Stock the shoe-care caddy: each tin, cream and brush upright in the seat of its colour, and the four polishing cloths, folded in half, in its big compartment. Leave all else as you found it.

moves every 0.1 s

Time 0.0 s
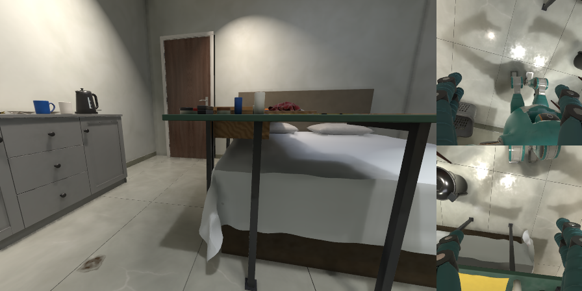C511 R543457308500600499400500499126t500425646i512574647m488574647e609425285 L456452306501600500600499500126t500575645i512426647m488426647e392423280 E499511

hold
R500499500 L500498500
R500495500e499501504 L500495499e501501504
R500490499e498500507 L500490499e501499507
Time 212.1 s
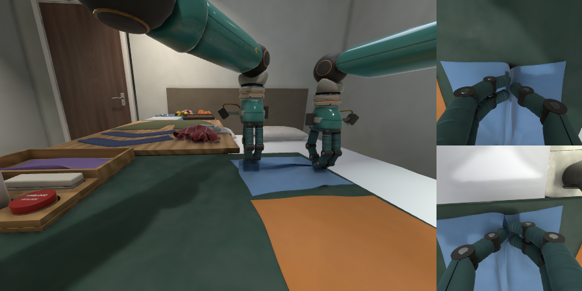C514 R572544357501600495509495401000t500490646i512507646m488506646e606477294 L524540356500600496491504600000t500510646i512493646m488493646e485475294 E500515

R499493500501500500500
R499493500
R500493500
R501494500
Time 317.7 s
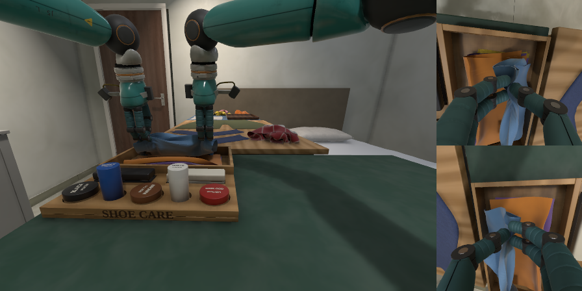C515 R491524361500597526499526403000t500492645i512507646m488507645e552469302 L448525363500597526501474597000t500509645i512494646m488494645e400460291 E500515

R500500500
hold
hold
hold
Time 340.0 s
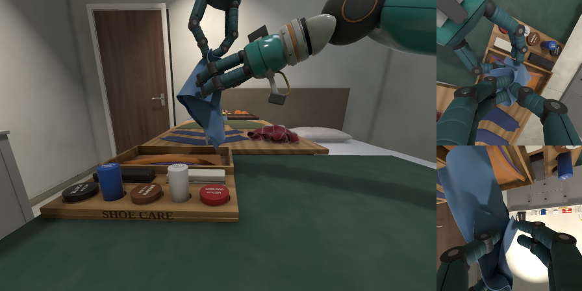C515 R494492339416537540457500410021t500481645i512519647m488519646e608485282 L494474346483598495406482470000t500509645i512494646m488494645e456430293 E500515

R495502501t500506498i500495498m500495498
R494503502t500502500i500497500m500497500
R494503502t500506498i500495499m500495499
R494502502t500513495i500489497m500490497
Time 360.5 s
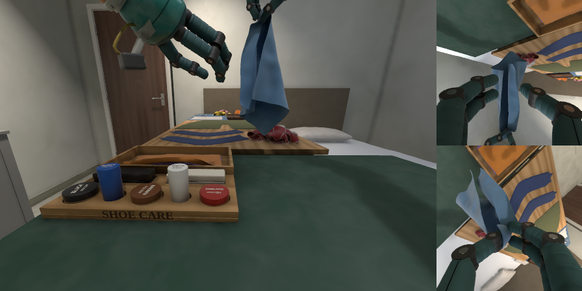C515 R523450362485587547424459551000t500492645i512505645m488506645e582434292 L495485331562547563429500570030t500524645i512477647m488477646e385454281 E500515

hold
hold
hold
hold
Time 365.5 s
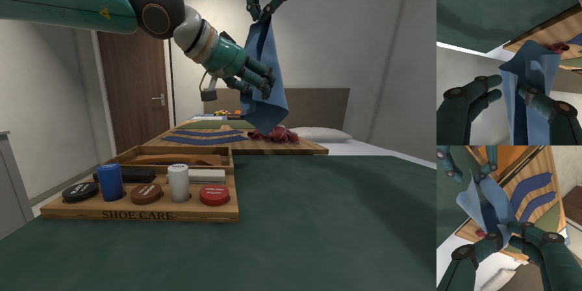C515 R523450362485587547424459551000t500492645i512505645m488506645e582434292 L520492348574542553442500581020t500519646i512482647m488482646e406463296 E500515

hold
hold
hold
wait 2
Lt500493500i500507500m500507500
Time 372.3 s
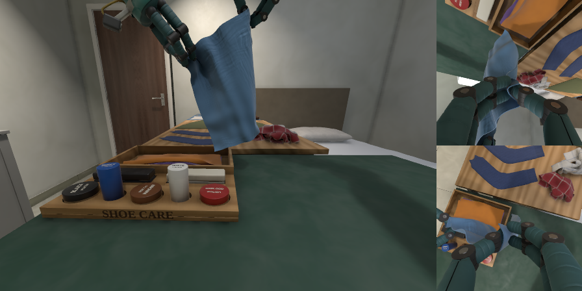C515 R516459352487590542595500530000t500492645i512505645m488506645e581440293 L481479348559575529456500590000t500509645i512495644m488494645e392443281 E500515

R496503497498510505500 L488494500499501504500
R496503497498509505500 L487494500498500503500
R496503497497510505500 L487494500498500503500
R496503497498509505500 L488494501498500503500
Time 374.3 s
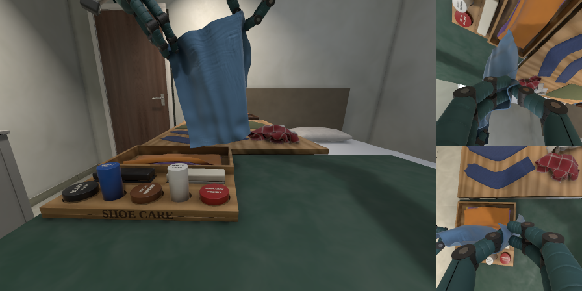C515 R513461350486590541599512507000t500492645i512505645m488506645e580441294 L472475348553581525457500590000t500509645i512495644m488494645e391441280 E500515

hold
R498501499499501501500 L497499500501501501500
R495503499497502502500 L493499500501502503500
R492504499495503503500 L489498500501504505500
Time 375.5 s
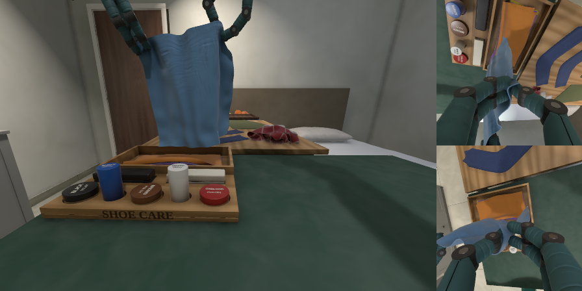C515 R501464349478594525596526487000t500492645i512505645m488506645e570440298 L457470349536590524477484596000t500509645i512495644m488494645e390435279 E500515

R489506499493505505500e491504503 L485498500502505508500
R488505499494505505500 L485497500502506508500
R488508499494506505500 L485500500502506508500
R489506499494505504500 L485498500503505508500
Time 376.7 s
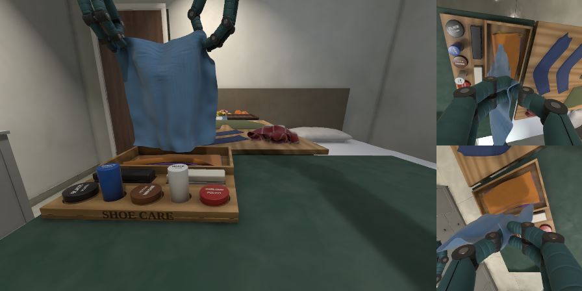C515 R492468348470594513589533469000t500492645i512505645m488506645e564444300 L445469349520595526495475597000t500509645i512495644m488494645e389433277 E500515

hold
hold
hold
hold
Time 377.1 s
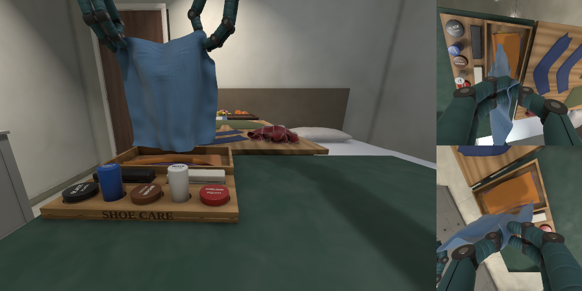C515 R492468348470594513589533469000t500492645i512505645m488506645e564444300 L445469349520595526495475597000t500509645i512495644m488494645e389433277 E500515

hold
hold
hold
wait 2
R500504497500499500500 L500503497
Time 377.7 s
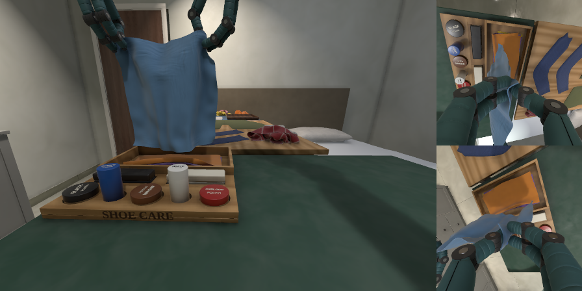C515 R492468348470594513589533469000t500492645i512505645m488506645e564444300 L445469349520595526495475597000t500509645i512495644m488494645e389433277 E500515

R500508493499497500500 L500506494499500501500
R501510491499496500500 L500508491498500501500
R500510490500496500500 L500508490498501501500
R500512490500496500500 L500508490498501501500
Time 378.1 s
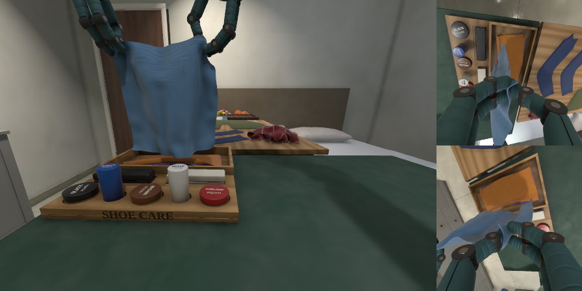C515 R492472344469594511591533473000t500492645i512505645m488506645e567447300 L445472345519595524496477597000t500509645i512495644m488494645e388434276 E500515

R500511490499495499500 L500508490498500501500
R501511490499495499500 L500509491498500501500
R500511491499496500500 L500509492
R500510496500498500500 L501508497499500501500
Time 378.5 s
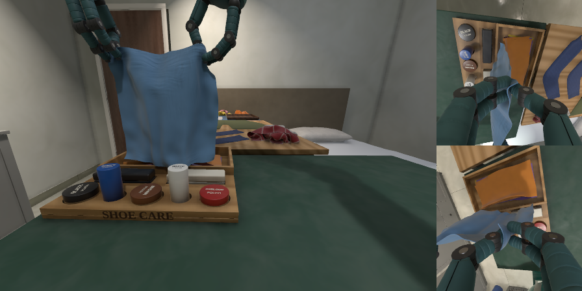C515 R492477340469595508592532479000t500492645i512505645m488506645e570450300 L445476342518596522497479598000t500509645i512495644m488494645e386435274 E500515

R500509501500500500500 L501508502
R500509506500502500500 L500508507501500501500
R500508510500503500500 L500508509e502499501
R500508511501503500500 L500507510501500500500
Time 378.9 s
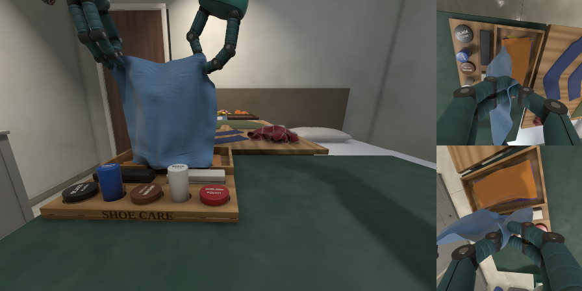C515 R492481342469595508592532477000t500492645i512505645m488506645e569452301 L445479344517596522497478598000t500509645i512495644m488494645e387435275 E500515

R500508510501503500500 L500507511501500500500
R500508511501503500500 L500508511502500500500
R500508511500503501500 L500508511502500500500
R500508511500503501500 L500508511502499500500
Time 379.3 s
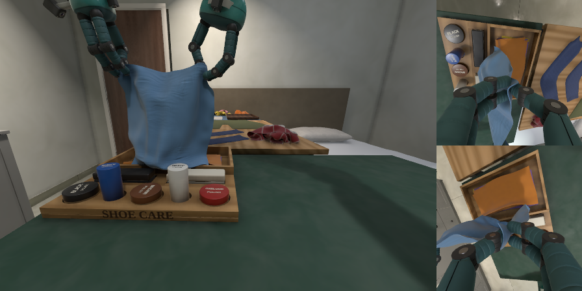C515 R492484347469595511591533473000t500492645i512505645m488506645e568454301 L445482348517596524497476597000t500509645i512495644m488494645e388436277 E500515

R501509511500504500500 L501509511502499500500
R500509511500504500500 L501510511502500500500
R500509511501504501500 L500509511502500500500
R500509511501503501500 L499509511
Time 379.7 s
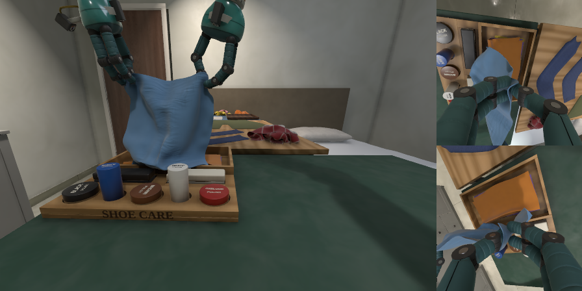C515 R492488352469594513589533468000t500492645i512505645m488506645e567456302 L445486353517595527496473596000t500509645i512495644m488494645e389438279 E500515

R500509511500503500500 L500509511502499500500
R500508510500503500500 L501508510
R500506508500503500500 L500506508502500500500
R500504504 L500504504
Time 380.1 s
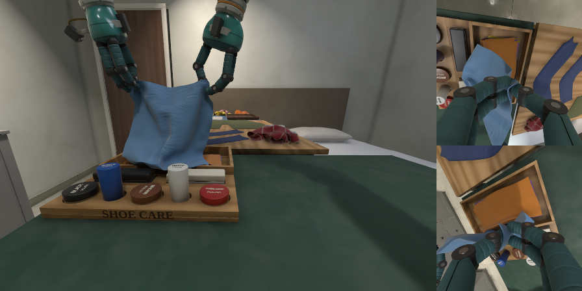C515 R492491356470594514587533465000t500492645i512505645m488506645e565457302 L445489357516594529496471596000t500509645i512495644m488494645e391440281 E500515

hold
L500500500
hold
hold
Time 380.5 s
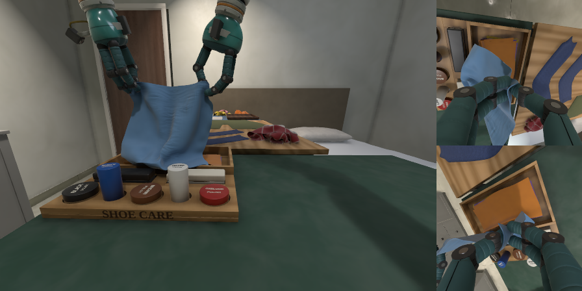C515 R492492356470594514587533464000t500492645i512505645m488506645e565457302 L445490358516594530496471596000t500509645i512495644m488494645e391440281 E500515

hold
hold
hold
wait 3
R500502504500501501500 L500502504
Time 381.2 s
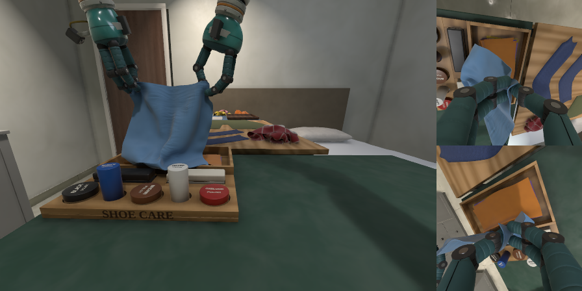C515 R492492356470594514587533464000t500492645i512505645m488506645e565457302 L445490358516594529496471596000t500509645i512495644m488494645e391440281 E500515

R500503508500502501500 L500504508501500499500
R500505510500503500500 L500506510
R500504511501503500500 L500505510502499500500
R500504511501503501500 L500505511
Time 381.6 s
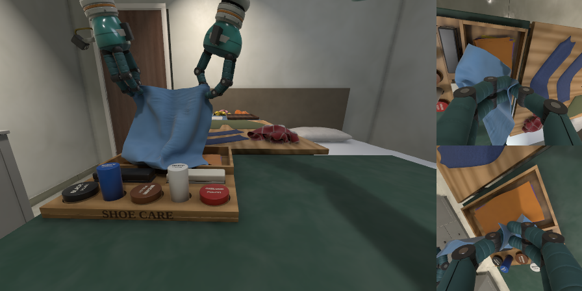C515 R492493360470594516586534461000t500492645i512505645m488506645e563458302 L445492362517594531495469595000t500509645i512495644m488494645e392441283 E500515

R500505511501503501500e495498501 L500505511502500500500
R500506511500503500500 L500506511502500500500
R500504511501503500500 L500506511
R500504511 L500505511502499500500
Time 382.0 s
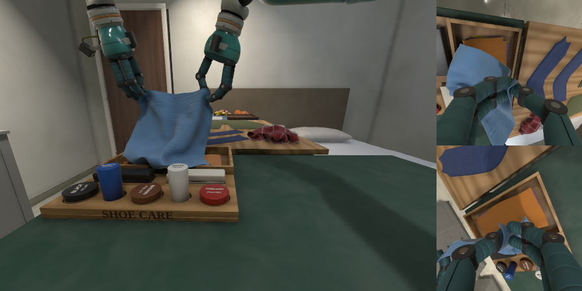C515 R492496365470594518584535458000t500492645i512505645m488506645e561458302 L445494366517593533495467594000t500509645i512495644m488494645e394443285 E500515

R500505511501502501500 L501505511
R500504509500503501500 L500505510502500500500
R500504508 L500504508
R500502505501501500500
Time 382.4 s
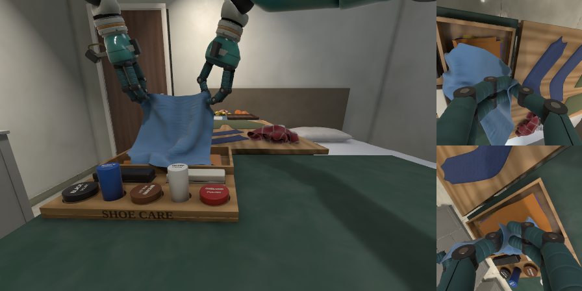C515 R492497369470593519582536455000t500492645i512505645m488506645e558459303 L445496370516592535495465594000t500509645i512495644m488494645e396445287 E500515

L500501501
hold
R500500500 L500500500
hold
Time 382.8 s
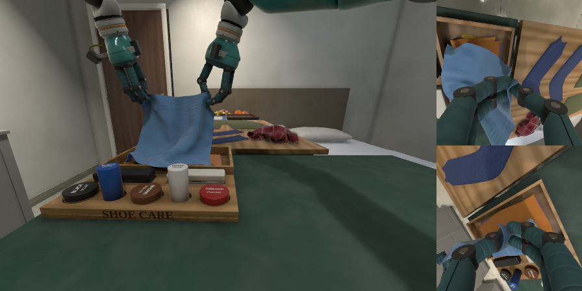C515 R492498369470593520582536455000t500492645i512505645m488506645e558459303 L445496371517592536495465593000t500509645i512495644m488494645e396445287 E500515

hold
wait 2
R500500500499500500500
R500500501 L500500501
R499501504500501500500 L500502504501500500500
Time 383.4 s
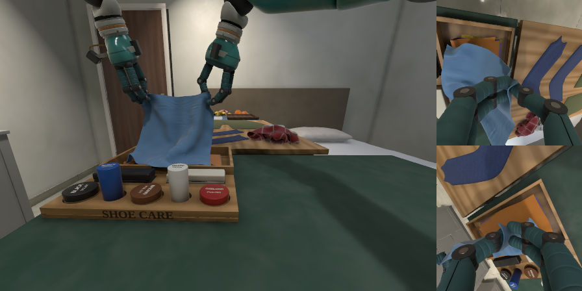C515 R492498370470593519582536455000t500492645i512505645m488506645e557459303 L445496371516592536495465593000t500509645i512495644m488494645e396445287 E500515

R500502507501502500500 L500503507502500500500
R500503509502503500500 L500504509502499500500
R500504509502503501500 L500504510502499500500
R500504509501502501500 L501504510502500500500
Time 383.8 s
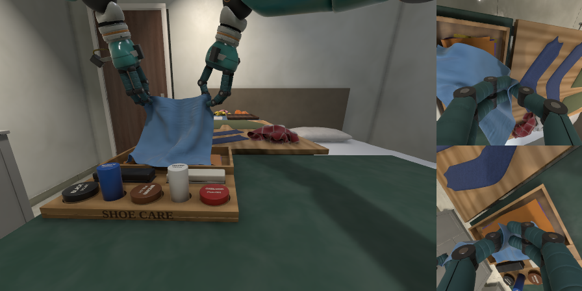C515 R492499373470593522580537453000t500492645i512505645m488506645e555459303 L445498375516591538494462592000t500509645i512495644m488494645e398446288 E500515

R500504510501502500500 L500504510502500500500
R500502509501502500500 L500503508
R500502506501502500500 L500502506502499500500
R500501503 L500501503
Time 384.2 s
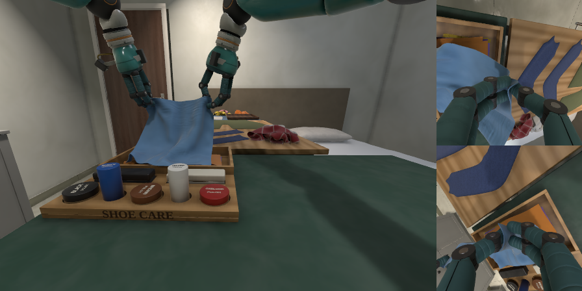C515 R492500377470592524579538451000t500492645i512505645m488506645e552459302 L445499378516590540494460591000t500509645i512495644m488494645e399447290 E500515

L500501501
hold
hold
hold
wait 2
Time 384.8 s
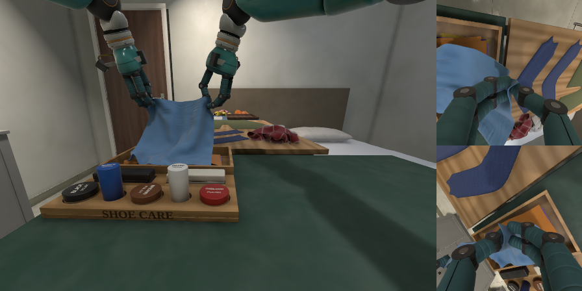C515 R492500377471592524578538451000t500492645i512505645m488506645e552459302 L445499378516590541493459591000t500509645i512495644m488494645e399447290 E500515

R500499503501500500500 L500499502
R500498506 L500497505
R500497506 L500497507501500500500
R500497505501500500500 L500497506
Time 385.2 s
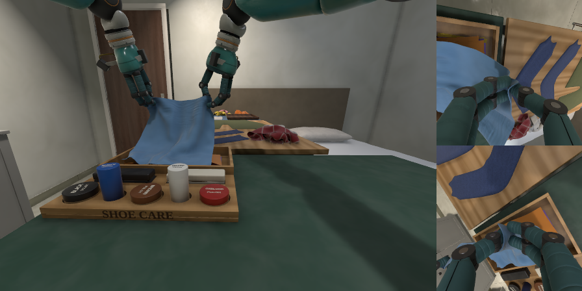C515 R492499379471592525578538451000t500492645i512505645m488506645e550458302 L445498380516590541493459591000t500509645i512495644m488494645e400447290 E500515

L500498504501500500500
R500499502
R500500501 L500500500
hold
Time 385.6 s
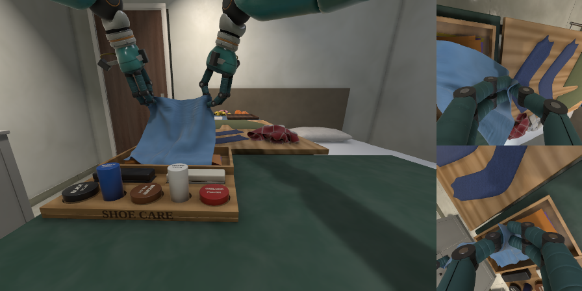C515 R492499380471592526578539452000t500492645i512505645m488506645e549458302 L445498381516589542493458591000t500509645i512495644m488494645e401447291 E500515

hold
hold
hold
hold
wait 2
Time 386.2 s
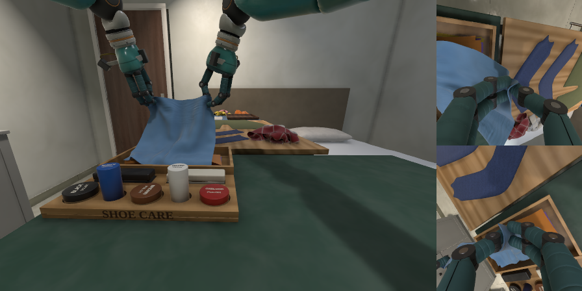C515 R492499380471592526578539452000t500492645i512505645m488506645e549458302 L445498381516589542493458591000t500509645i512495644m488494645e401447291 E500515

R500505498 L500505498
R500511496499500500500 L500511496
R500515495499499500500 L500516495499500500500
R499516495499499500500 L500516495
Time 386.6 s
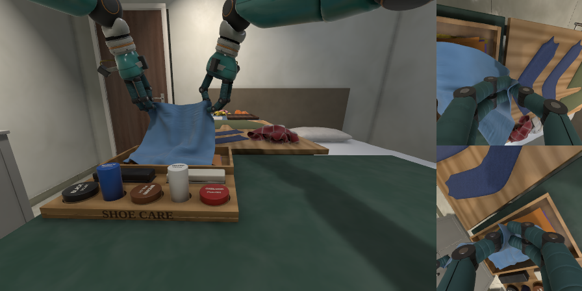C515 R492504378470592525579538452000t500492645i512505645m488506645e551461303 L445503379516590541493459591000t500509645i512495644m488494645e400449290 E500515

R500517494498499500500 L500517495499500500500
R500517493498498500500 L500517493
R500515492499497500500 L500515491e494501497
R500514490500497500500 L500513489e492500495
